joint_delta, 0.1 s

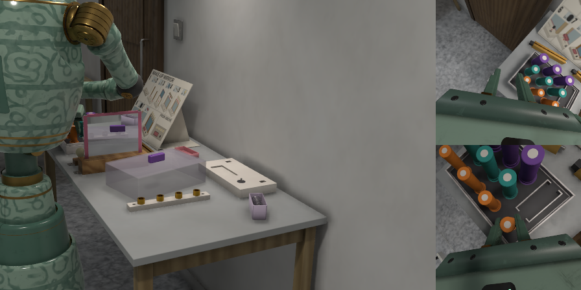R joints 53 5 -94 92 44 -93 -72, 406 71 83, 50 13 -85, 26 -96 1, 26. L joints 97 59 -123 106 51 -38 -106, 544 293 203, 60 -17 -78, -25 -97 1, 34. Torso joints 383. Base. Camera -1317 -1070 634, 91 29 -28, 31 -95 3

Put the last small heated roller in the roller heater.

R499499498495497505498515 L500500500499500501499500 B500500500
